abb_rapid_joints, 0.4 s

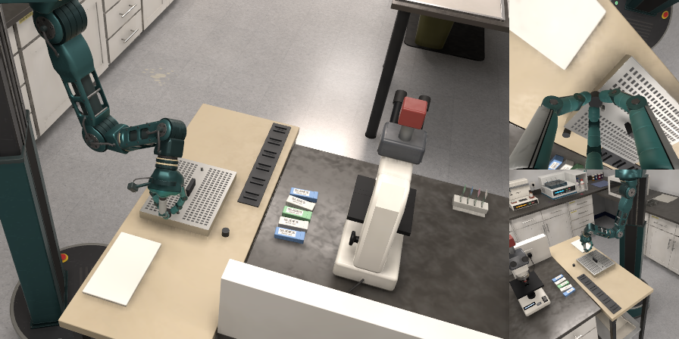R joints 40 10 112 -38 -102 -125, 313 -281 959, 1 -1 -100, 33 94 0, 15, tips 0 -14 152, 15 9 152, -14 8 152. Torso joints 775. Base. Camera 220 -1412 2136, 21 72 -66, 97 -21 8
MoveAbsJ [39.8,9.8,112.5,-38.1,-102.2,-125.4], vmax, fine, tool0;
g_MoveTo 15.4;
Set_thumb [0.0,-14.1,151.8];
Set_index [15.4,8.9,151.7];
Set_middle [-13.9,8.0,151.7];
Set_torso [775.4];
Set_base [0.0,0.0,0.0];

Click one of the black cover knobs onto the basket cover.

MoveAbsJ [33.7,12.1,110.1,-40.0,-105.6,-121.7], vmax, fine, tool0;
g_MoveTo 0.4;
Set_thumb [0.0,2.1,142.8];
Set_index [-6.7,-4.2,137.6];
Set_middle [7.2,-3.0,138.6];
